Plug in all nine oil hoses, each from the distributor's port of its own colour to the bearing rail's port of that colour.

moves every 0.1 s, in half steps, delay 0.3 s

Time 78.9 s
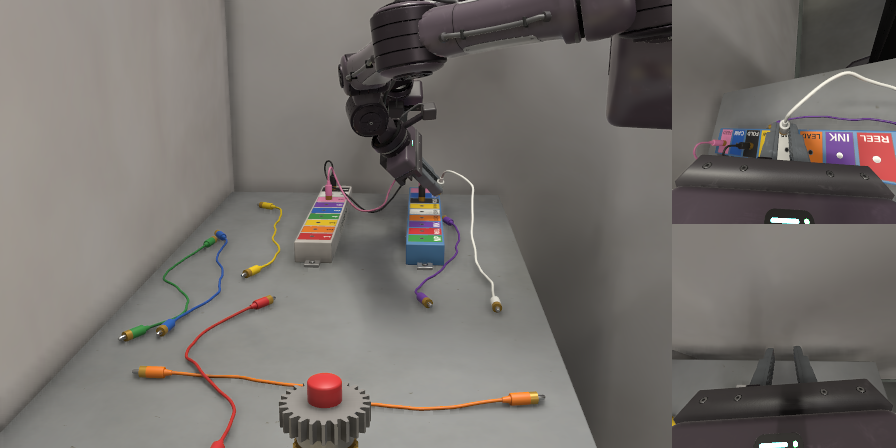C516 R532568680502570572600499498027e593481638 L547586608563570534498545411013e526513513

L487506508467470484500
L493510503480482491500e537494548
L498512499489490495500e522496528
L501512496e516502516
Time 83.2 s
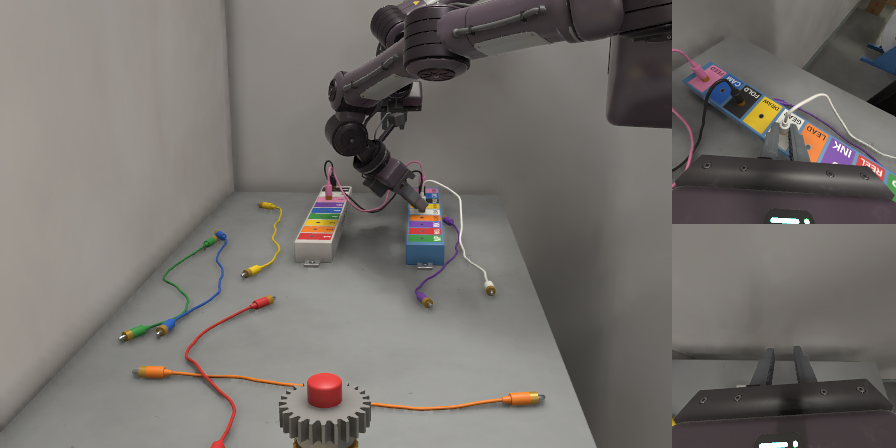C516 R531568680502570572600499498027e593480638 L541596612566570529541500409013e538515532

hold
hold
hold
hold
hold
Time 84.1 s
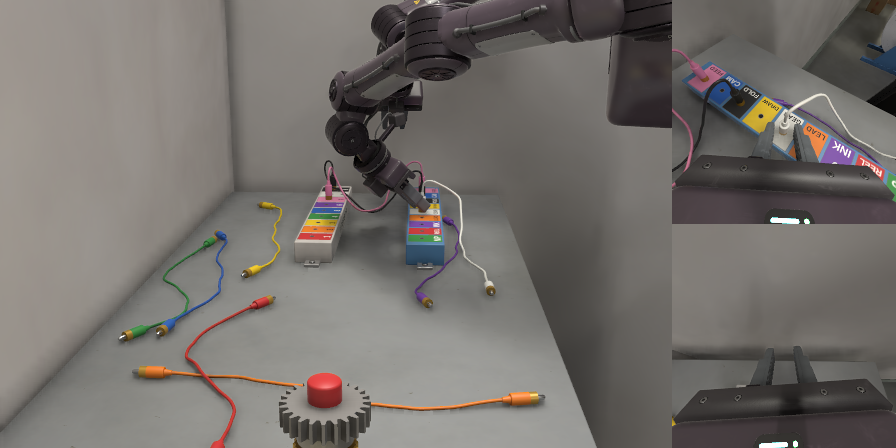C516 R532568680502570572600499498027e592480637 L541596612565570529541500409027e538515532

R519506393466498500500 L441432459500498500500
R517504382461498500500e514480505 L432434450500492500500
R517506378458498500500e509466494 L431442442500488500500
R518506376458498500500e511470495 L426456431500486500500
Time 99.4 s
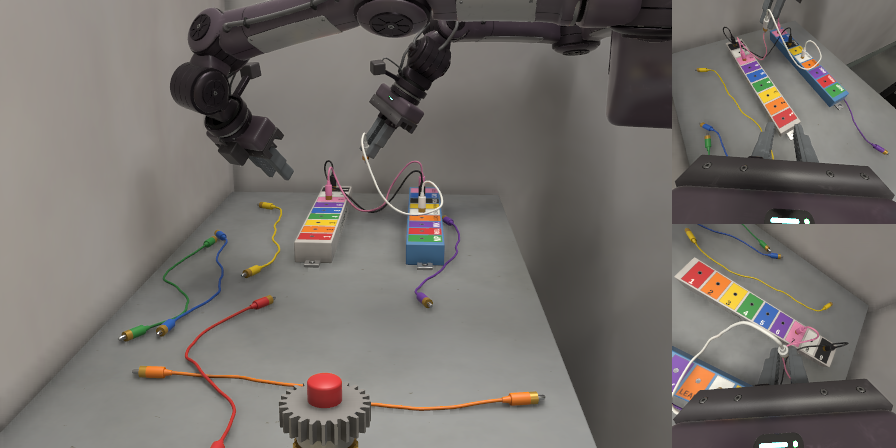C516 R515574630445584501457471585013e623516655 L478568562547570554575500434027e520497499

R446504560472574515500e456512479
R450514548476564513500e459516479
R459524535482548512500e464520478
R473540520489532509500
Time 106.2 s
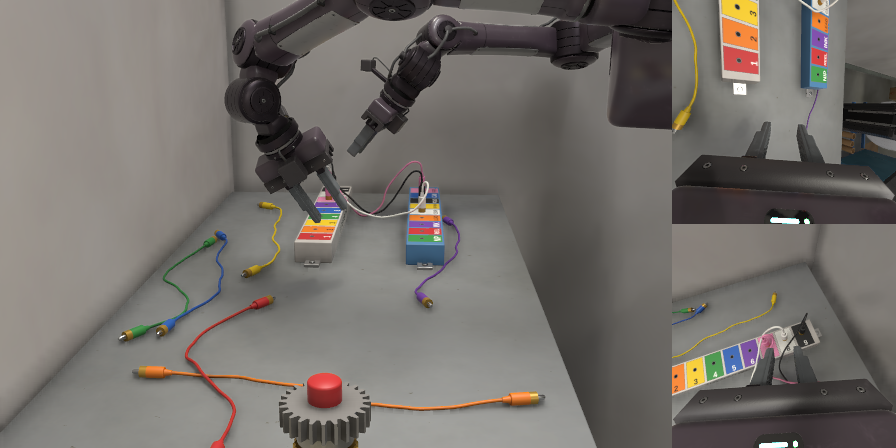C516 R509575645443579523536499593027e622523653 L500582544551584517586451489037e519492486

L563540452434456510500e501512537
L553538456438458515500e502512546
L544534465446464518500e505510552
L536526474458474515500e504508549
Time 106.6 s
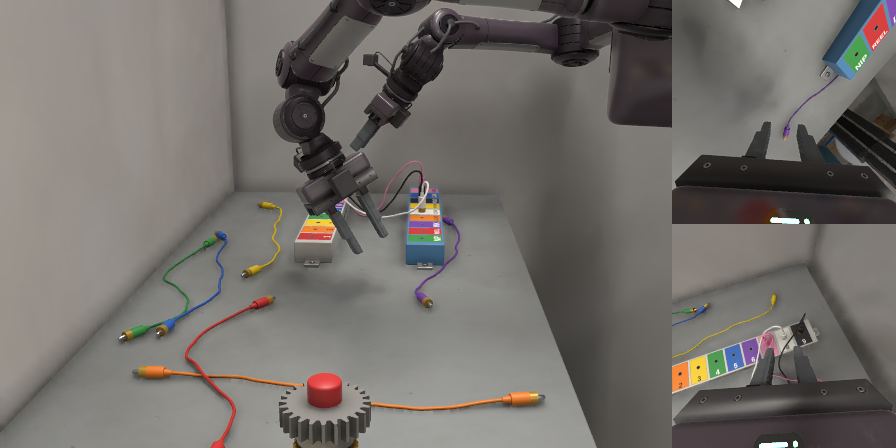C516 R510573645443579523536499593027e622522653 L515591532548587489581460542037e519491487

L524516483470482511500e502510538
L512508489484490509500
L505504493495496504500
L502500497
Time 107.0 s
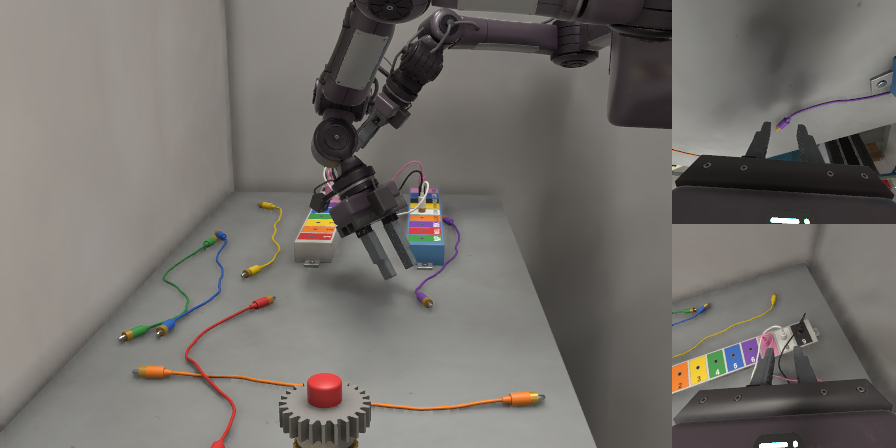C516 R510573645443579523536500593027e622522653 L525599524544583465568495574037e520493497

hold
hold
L503498500500500500500
hold
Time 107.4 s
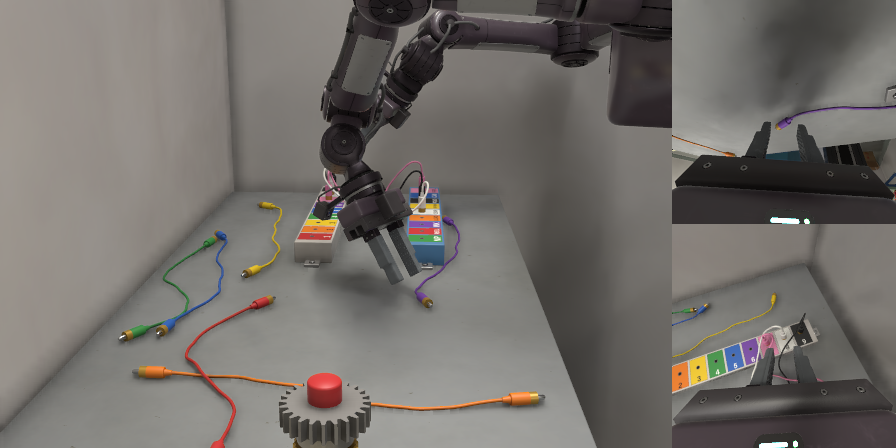C516 R510573645443579523536499593027e622522653 L526600523543582463565500576037e520494497

hold
R500496497
hold
hold
hold
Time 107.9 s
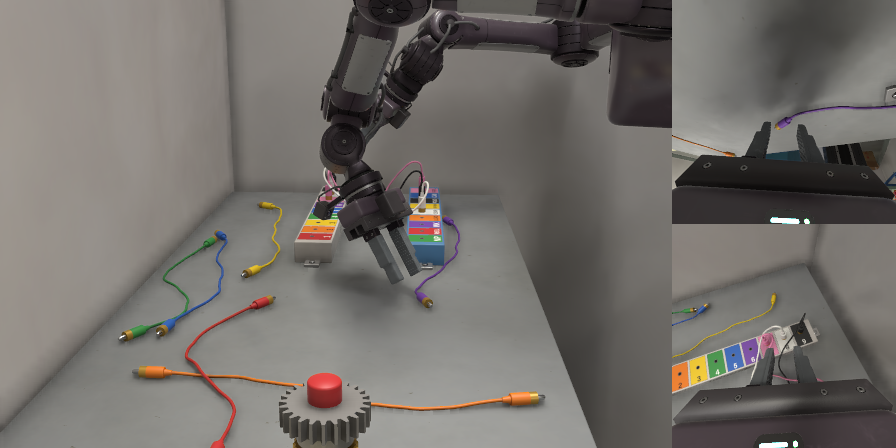C516 R510573645443579523536499593027e622522653 L526600524543582463565500576037e520494497

L515506486
L527514475
L532520471
L528522473
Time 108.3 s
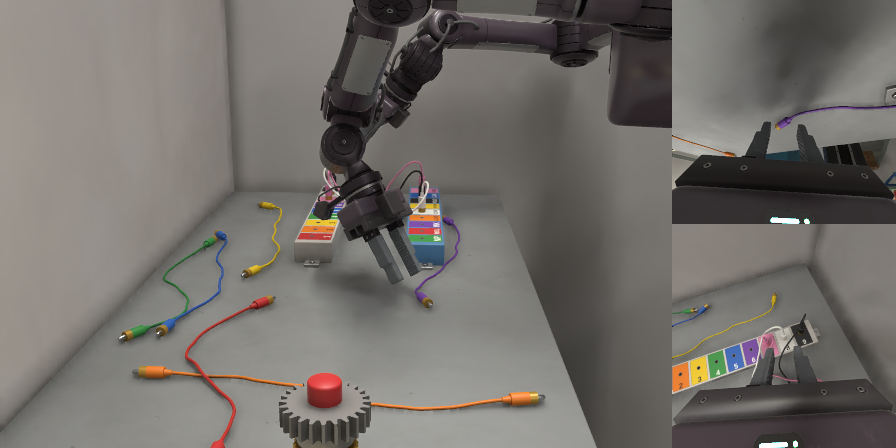C516 R510573645443579523536500593027e622522653 L527601523543582463565500576037e520494496

L518520481
L510518490
L506512495
L502508497
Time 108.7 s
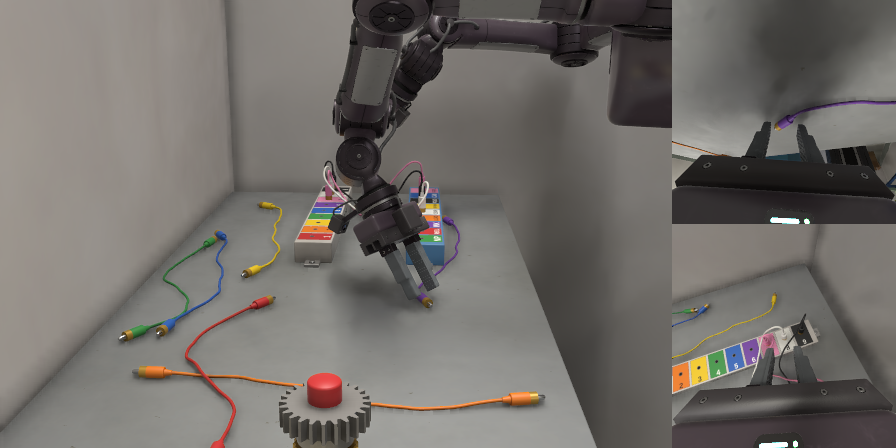C516 R510573645443579523536499593027e622522653 L533605518543582463565500576037e519497491

hold
hold
L501502498500500500463
hold
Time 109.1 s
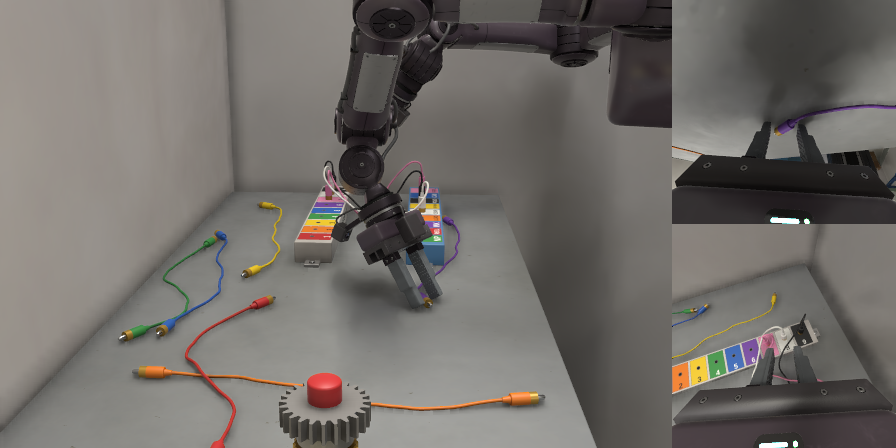C516 R510573645443579523536500593027e622522653 L533607517543582463565500576037e519498491

hold
hold
hold
hold
L501502496
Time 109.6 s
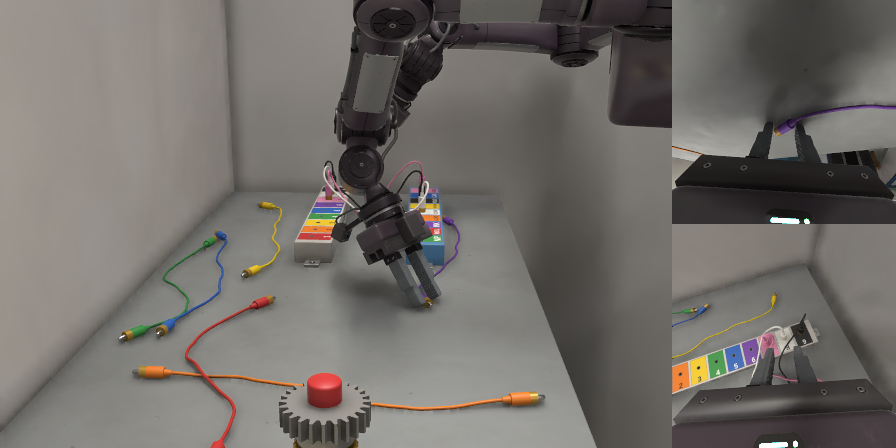C516 R510573645443579523536499593027e622522653 L533607517544582463565500576023e519498491

hold
hold
L495478487502502501500
L488452472505506503500e500460468
L476436454510510507500e503442443
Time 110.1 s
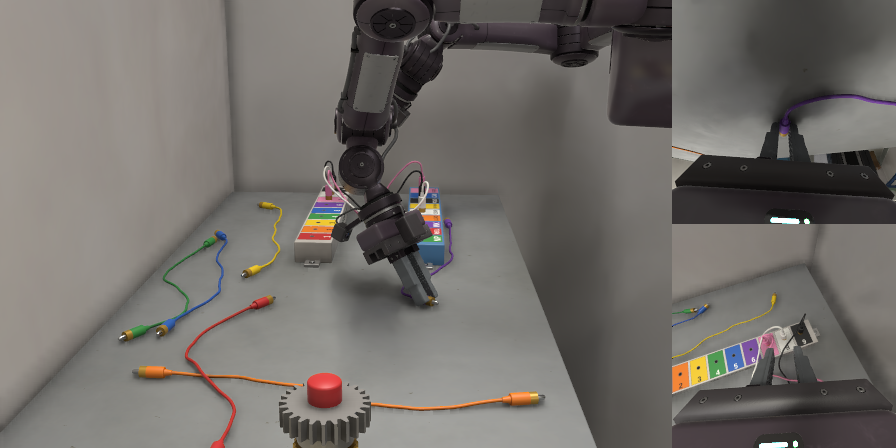C516 R510573645443579523536500593027e622522653 L533607517544582463565500576013e519498491

L468436438516514509500e510438416
L456442423521520512500e520442394
L447450412525522517500e535448380
L445462408528522520500e550470366
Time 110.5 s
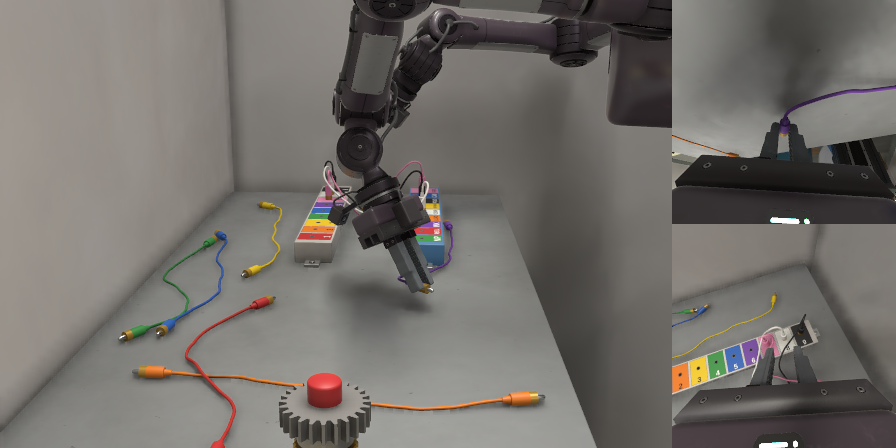C516 R510573645443579523536500593027e622522653 L529597510538585465569499572013e520487477

L445472408528522520500e564506357
L445482408528520520500e578538357
L447488412529518521500e593564367
L451494427529514521500e596574391
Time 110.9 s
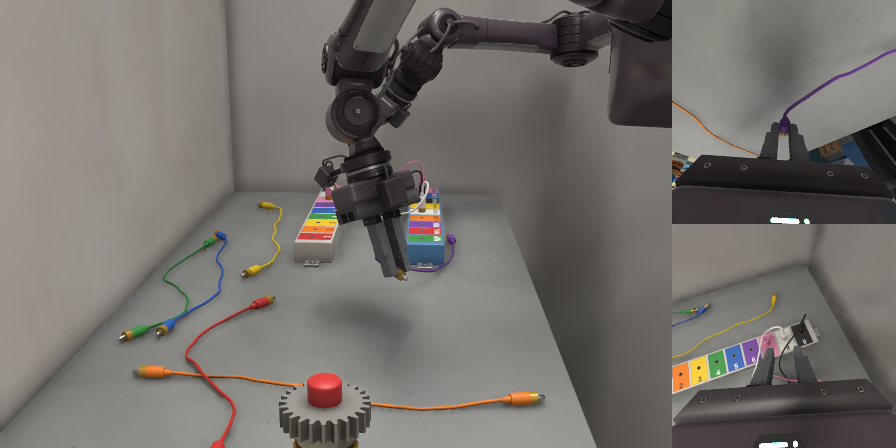C516 R510573645443579523536500593027e622522653 L519588494524594476579495561013e527479455

L460498445529510521500
L474498489528508522500
L490498535528506522500e548532470
Re496494499 L506498582528504522500e524506487
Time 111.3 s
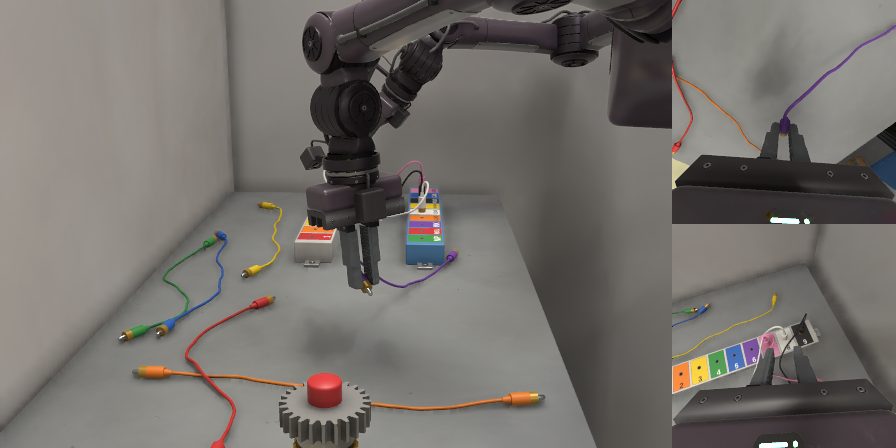C516 R510573644443579523536499593027e621522653 L506585474506600499588495547013e553497422

L519498616529502521500e505498496
L527498636529500521500e492496504
L525496639531496522500
L525498635531492519500
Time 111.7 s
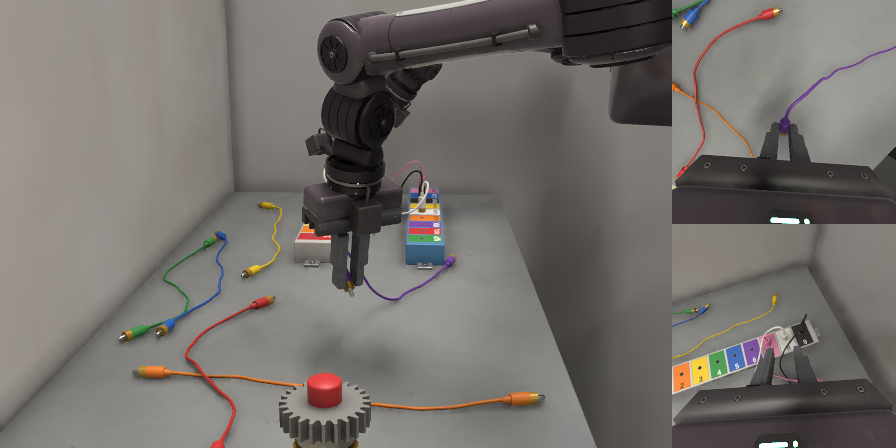C516 R510573644443579523536499593027e621521653 L504585481492598518590500544013e560501418

L527498629529490518500
L525498628527488517500e437496544
L527498626525486517500e426506560
L525498625523484516500e414512577
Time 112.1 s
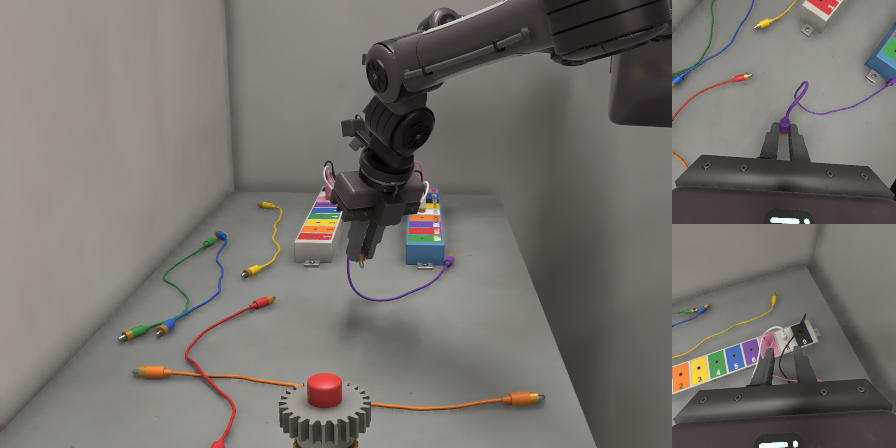C516 R510573644443579523536499593027e621521653 L509585513474588540588504547013e553499422

L526498620523480516500e412518595
L523500617521478515500e414524613
L524500612518478513500e424534625
R503498500 L524498609516476511500e440546631
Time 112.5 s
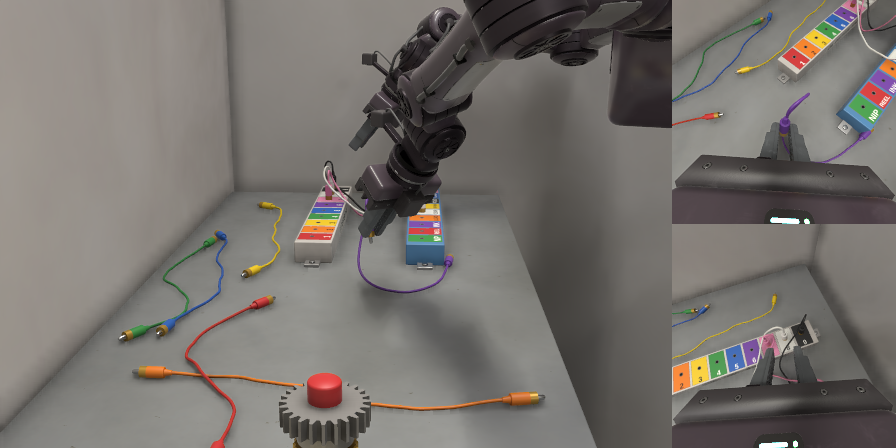C516 R510573644443579523536499593027e621521653 L513585537461578549582506556013e540500432

L525498603515472510500e460564631
L537498594513470509500
L548498585511470508500
L559498573509470504500
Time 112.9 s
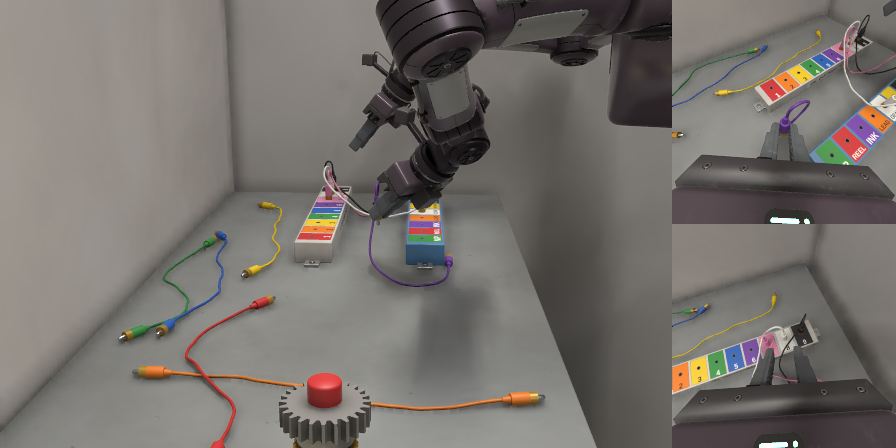C516 R510573645443579523536499593027e621521653 L517585562445566551571505571013e524507457

L566498563506468502500
L562502551503472502500
L551506538503480502500
L534510521502486501500
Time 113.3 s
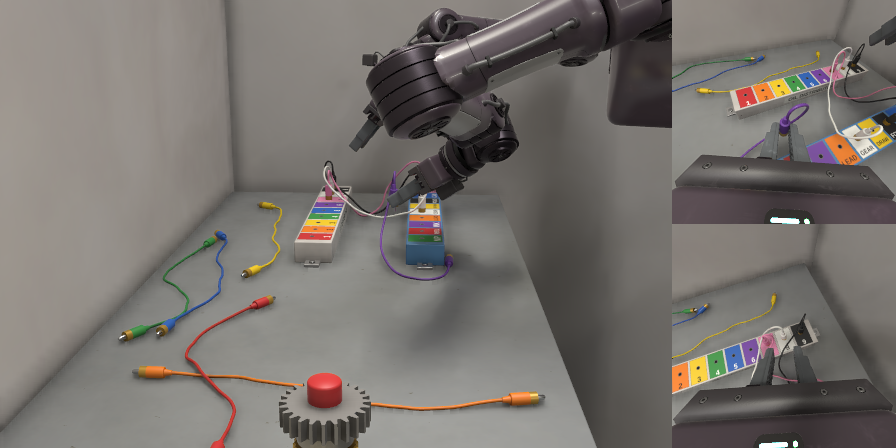C516 R510573645443579523536499593027e622521653 L526585581431559542552501585013e526529481

L519512508
L507512500502498501500
L501512498
L501508498500500500500
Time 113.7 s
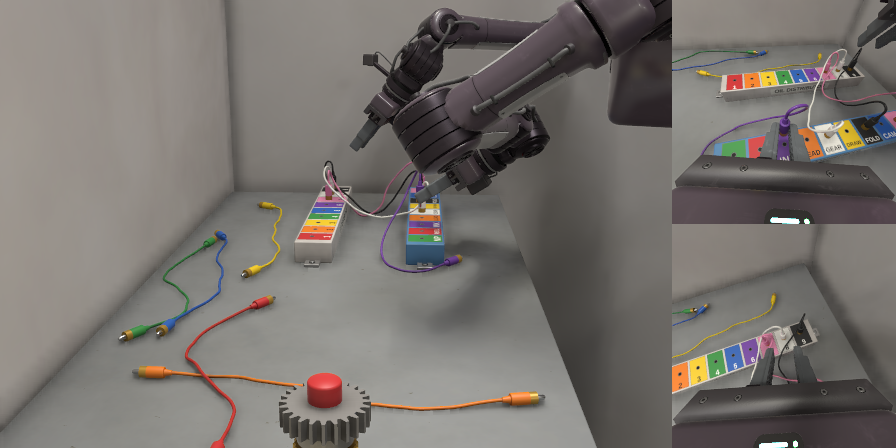C516 R510573645443579523536500593027e622521653 L538587591424558530537500593013e534541498

L501504498
hold
hold
hold
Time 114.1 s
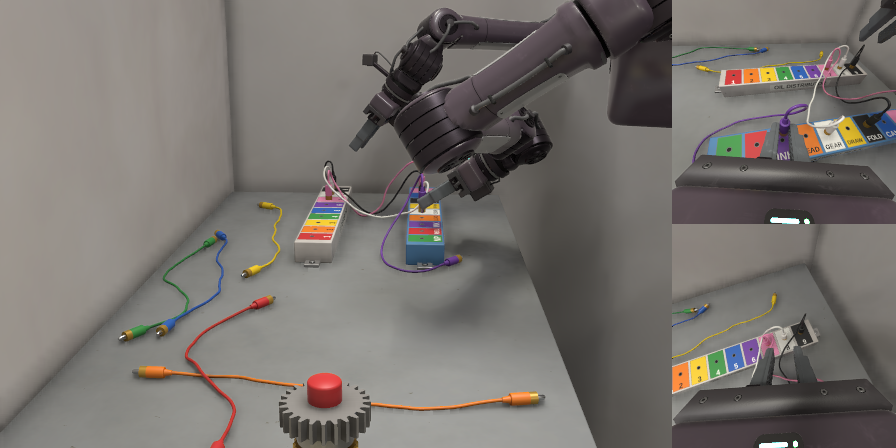C516 R510573645443579523536499593027e621521653 L538589591423557530536500593013e534541500

hold
hold
L498498496
L496498495
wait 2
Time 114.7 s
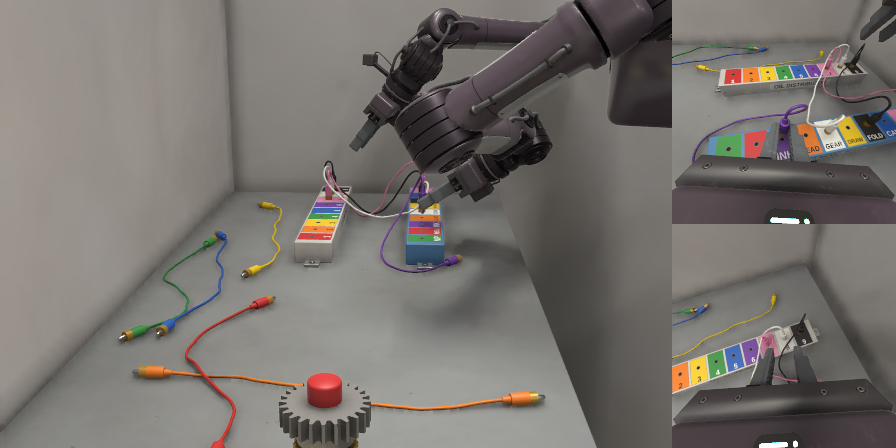C516 R510573645443579523536500593027e621521653 L538590591423557530536500593013e534541500

L501500498
L501508498
L502516497
L502516497
L500512497
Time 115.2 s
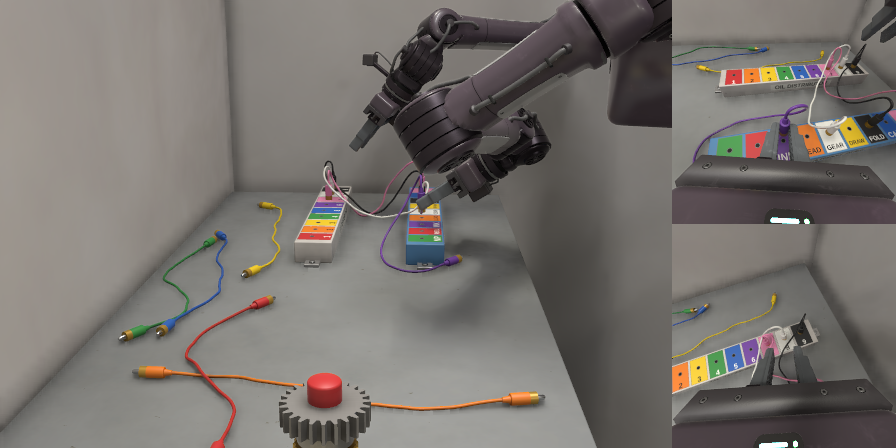C516 R510573645443579523536500593027e621521653 L538590591423557529536500593013e534541500

L500512497
L502510497
L504512498
L504514498
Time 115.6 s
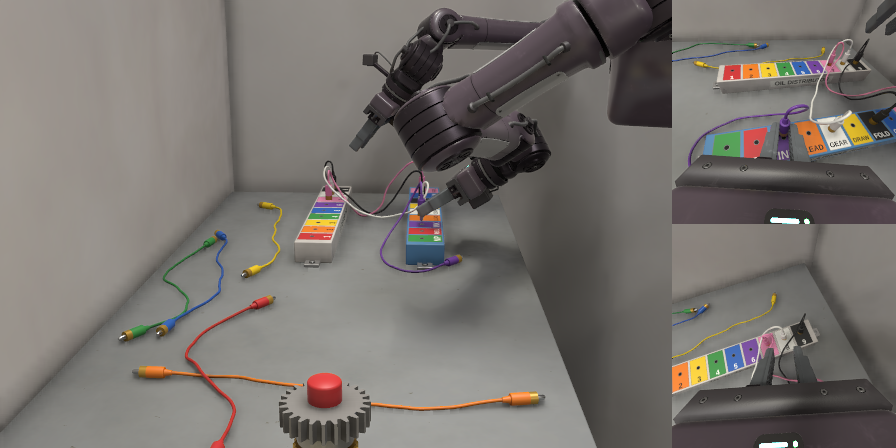C516 R510573645443579523536500593027e621521653 L538594591423557530536500593013e534540501

hold
hold
hold
L501510496
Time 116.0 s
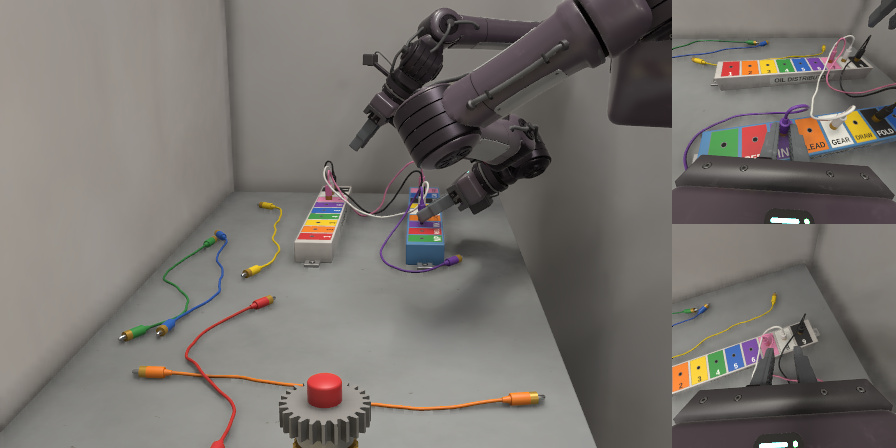C516 R510573645443579523536500593027e621521653 L538596591423557530536500593013e534540502

L502514497500500497500
L502514497498500496500
L502512497
hold
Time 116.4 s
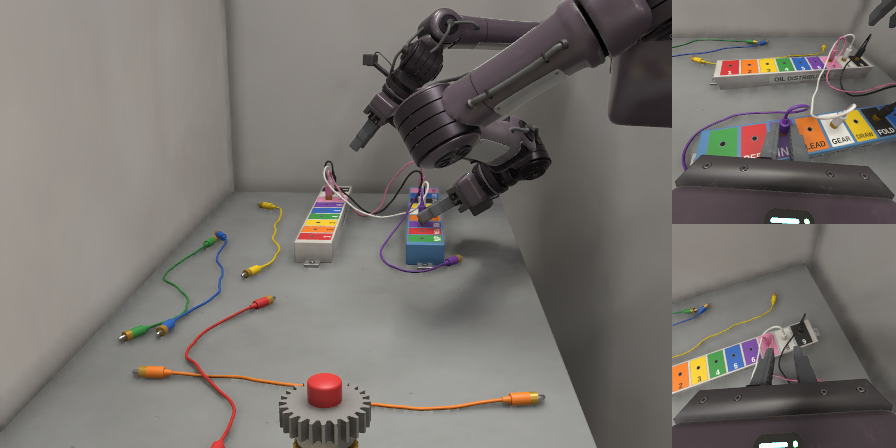C516 R510573645443579523536500593027e621521653 L538596591423557530536500593013e534540502

hold
L502504497
L501498498500500500500
hold
hold
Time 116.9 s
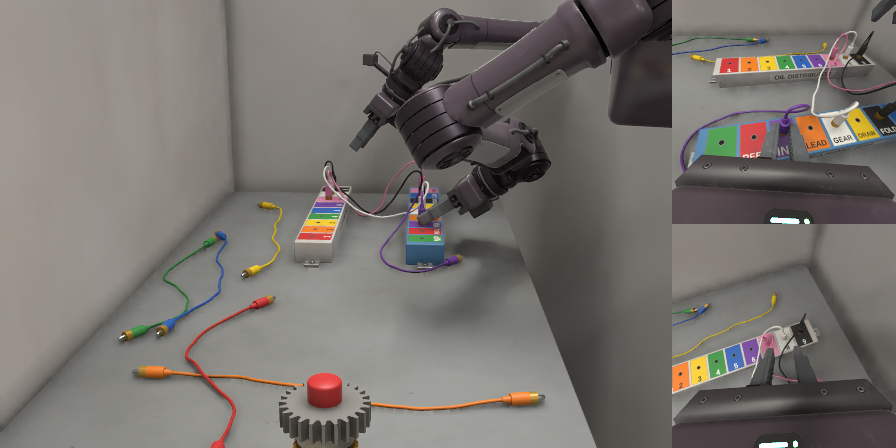C516 R510573645443579523536500593027e621521653 L538597591423557529536500593013e534540502

L500498497500500500514
hold
hold
hold
hold
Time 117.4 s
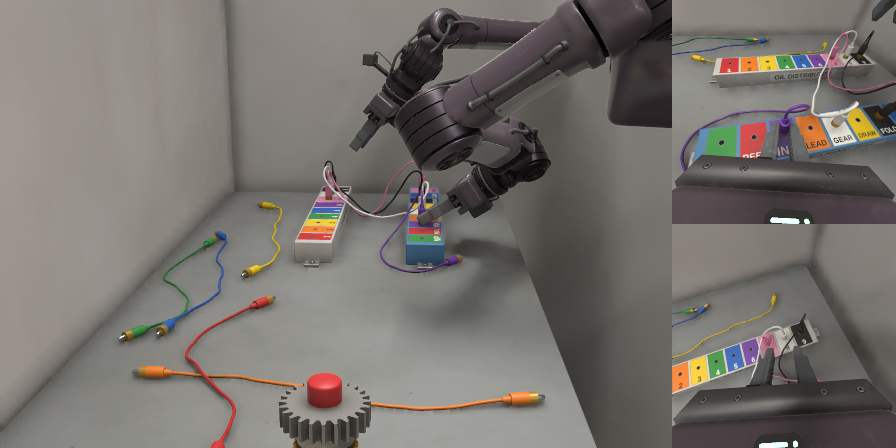C516 R510573645443579523536500593027e621521653 L538597591423557529536500593013e534541502

hold
L502500497
hold
hold
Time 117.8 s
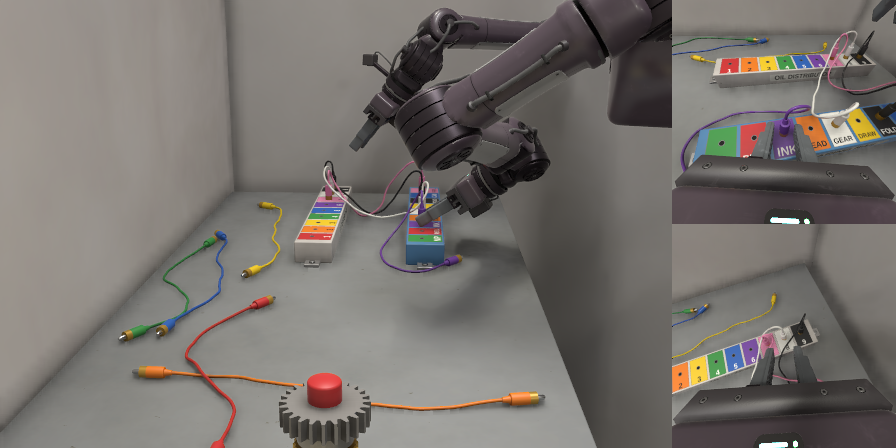C516 R510573645443579523536500593027e621521653 L538597591423557529536500593027e534541502

L520482489
L537462482500500497500
L544442472501494491500
L541432463501488484500
L531432449500482476500
L521442439500478468500e561570440
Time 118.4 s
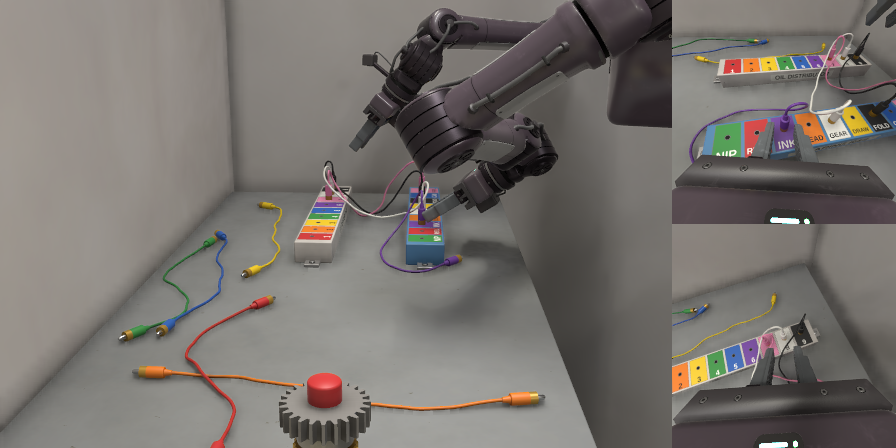C516 R510573645443579523536500593027e621521653 L542593589424558529536500593027e535542500

L511470435501472464500
L508500437499468463500
L506532446496466463500
L505554455494466464500
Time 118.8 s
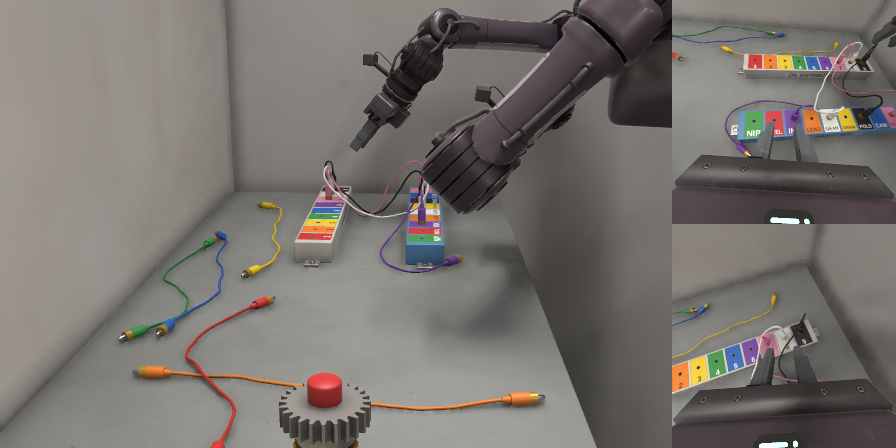C516 R510573645443579523536500593027e621521653 L550578578435573519521493597027e548558487

L504562466494468467500
L506560475493470471500
L504548481495476479500
L503534485496484488500
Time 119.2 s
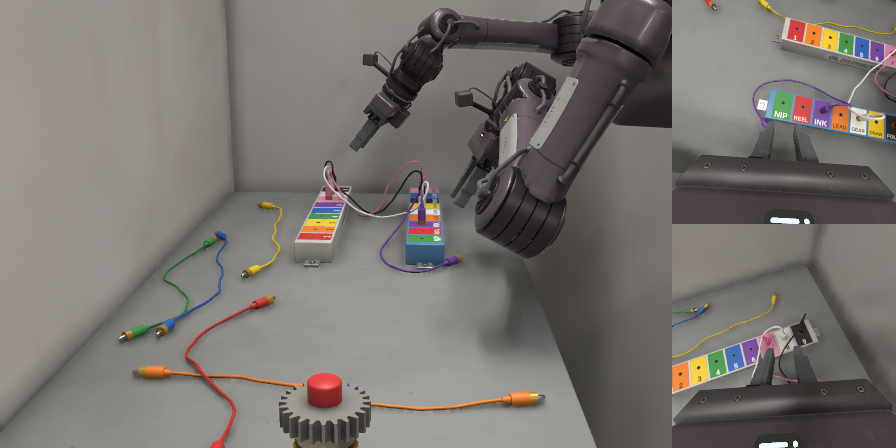C516 R510573645443579523536500593027e621521653 L550585568453588505497493600027e559565481

L501518491497492493500
hold
hold
L502508497
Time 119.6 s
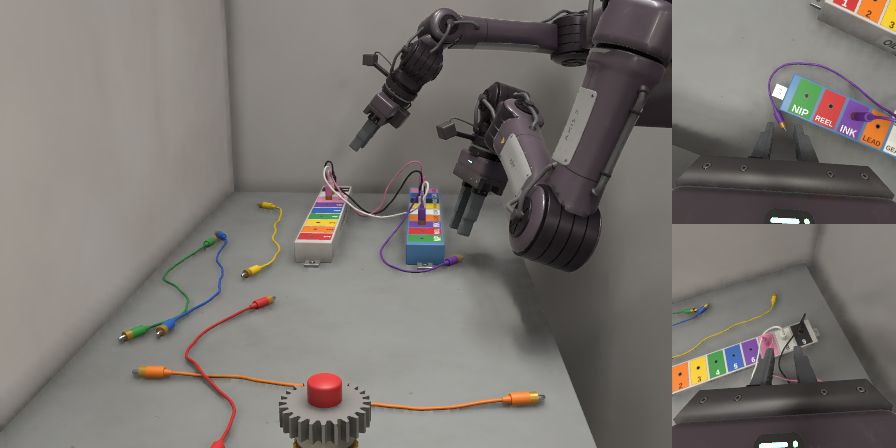C516 R510573645443579523536500593027e621521653 L551596564469595493478500597027e569569480

L502520497
L502530497
L501534498
L501532498
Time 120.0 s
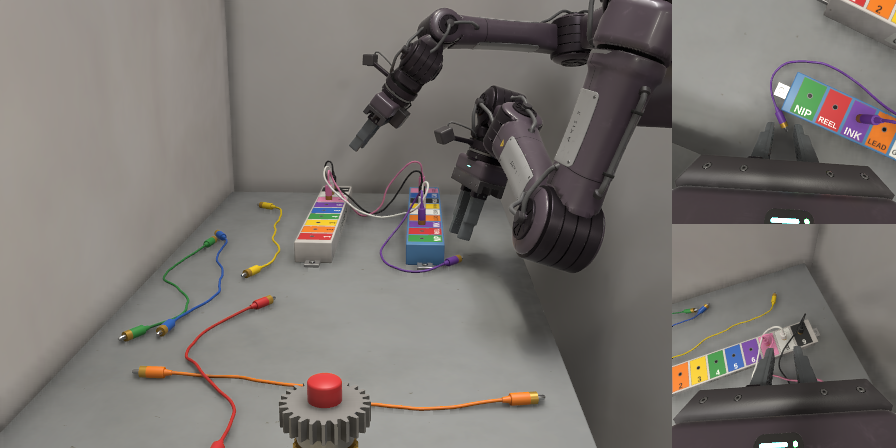C516 R510573645443579523536500593027e621521653 L551598564470595493477500597027e569569480

L501528498
L501520498
L502514497
hold
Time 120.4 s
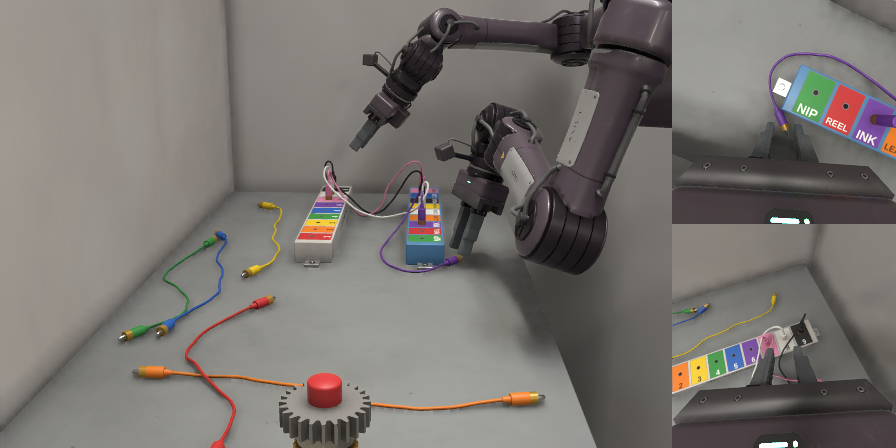C516 R510573645443579523536500593027e621521653 L551604564470595493477500597027e569569479

hold
hold
L500498497500500500473
hold
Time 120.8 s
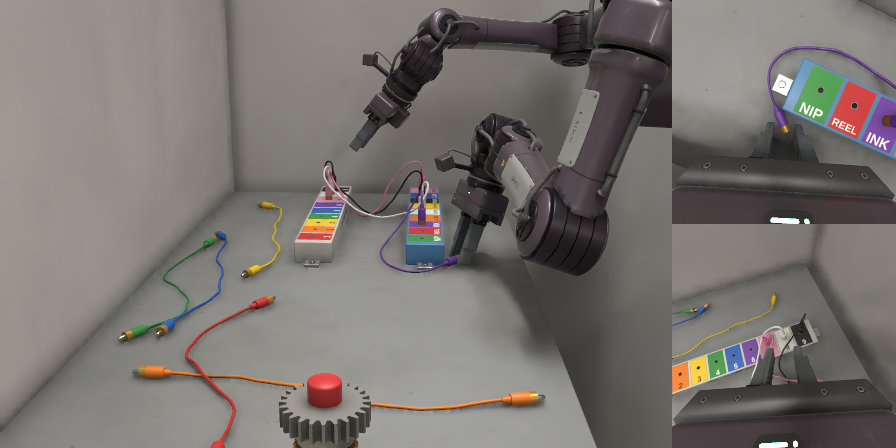C516 R510573645443579523536500593027e621521653 L551608564470595493477500597027e569569478

L501500498
hold
hold
hold
hold
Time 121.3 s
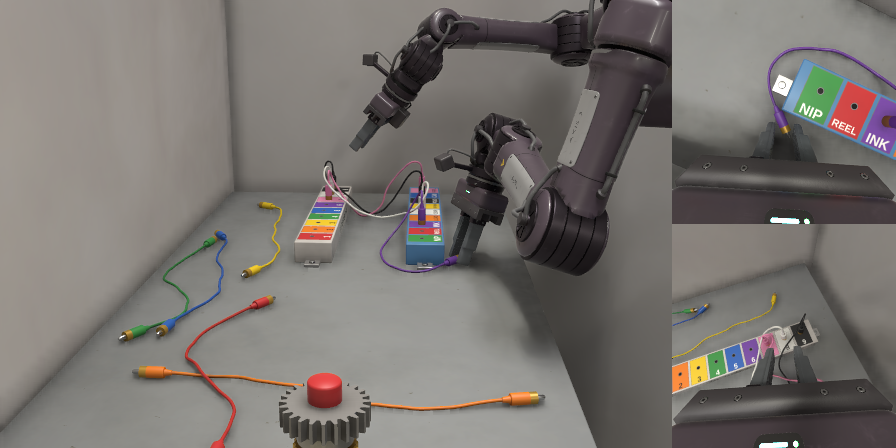C516 R510573645443579523536500593027e621521653 L551608564470595493477500597019e570569478

hold
L495482504
L496468502502504501500
L499470494503508502500
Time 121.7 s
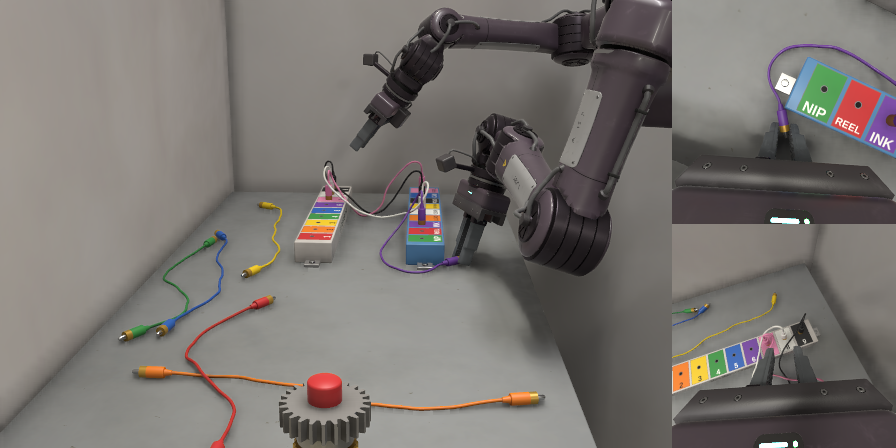C516 R510573645443579523536499593027e621521653 L552608563470595492477501597015e570569478

L504484481504512501500
L511500459503516500500
L516512445500518500500
L517516444499516502500
